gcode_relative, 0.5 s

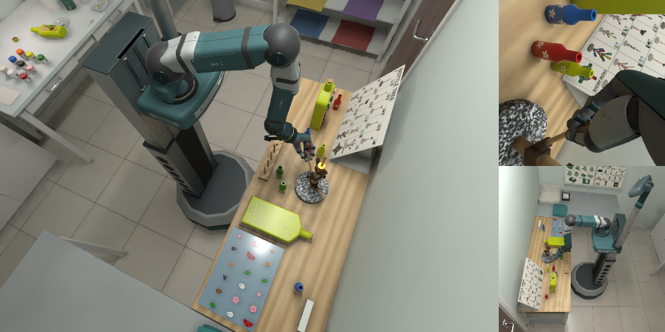R 526 91 148, 58 -44 -68, 39 89 -25, 0, tips 16 39 124, 21 50 126, 4 52 126. Base. Camera 550 -421 1163, -21 35 -91, 91 41 -6

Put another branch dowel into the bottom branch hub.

G91 G1 X8.1 Y-1.3 Z-5.2 A-0.1 B-0.3 C-0.7 S0.0
